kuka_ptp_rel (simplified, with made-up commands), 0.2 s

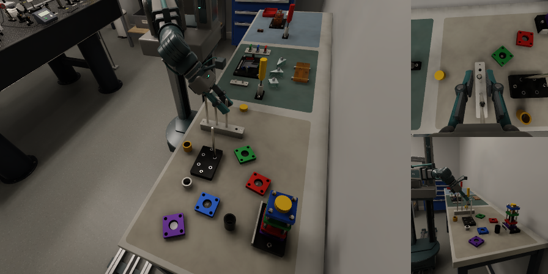R joints -33 93 43 50 36 -71 119, 511 456 126, 0 67 -75, 100 -1 0, 24. Torso joints 653. Camera 1009 624 572, -59 -30 -75, -37 93 -8

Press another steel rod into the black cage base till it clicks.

PTP_REL {A1 -0.05, A2 -0.21, A3 0.2, A4 0.2, A5 0.02, A6 0.19, A7 -0.09}
